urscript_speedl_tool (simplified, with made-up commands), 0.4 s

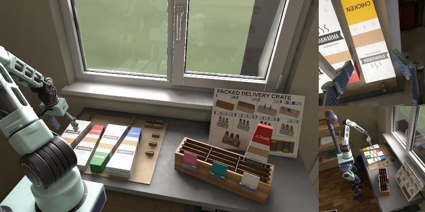R -466 726 923, 6 97 25, -98 1 20, 91. Base. Camera 846, 0 55 84, 100 1 0

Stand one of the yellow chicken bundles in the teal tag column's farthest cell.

speedl(in_tool([0.007, 0.001, 0.024, 0.00, 0.00, 0.00]), a=5)
rq_move(87)
set_base([0.000, 0.000, 0.000])
